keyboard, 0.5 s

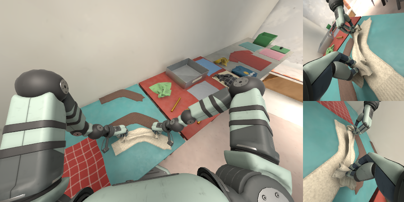R 30 644 240, -1 100 0, -93 -1 38, 0, tips 13 30 105, 18 40 105, 4 41 105, -11 38 102. L -176 639 219, -2 100 0, -84 -2 -54, 0, tips 14 -39 101, 19 -49 106, 7 -48 106, -11 -41 102. Base. Head -8 52. Camera 1498, 0 79 61, 100 0 0

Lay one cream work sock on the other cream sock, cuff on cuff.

R> d1 f24 s22 L> d1 f23 s22
